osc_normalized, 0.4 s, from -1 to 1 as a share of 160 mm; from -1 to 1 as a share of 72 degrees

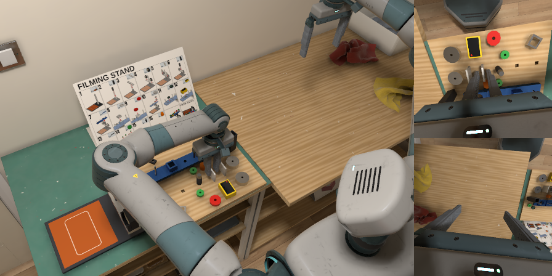R 683 -400 347, 0 0 -100, 0 100 0, 128. L 566 63 60, 0 0 -100, -9 100 0, 22. Camera -92 431 1123, 57 -30 -76, -44 -90 2

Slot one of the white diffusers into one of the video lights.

[0.000, 0.000, 0.000, 0.000, 0.000, 0.000, -1.00, 0.003, -0.002, 0.001, 0.002, 0.002, 0.000, 1.00]
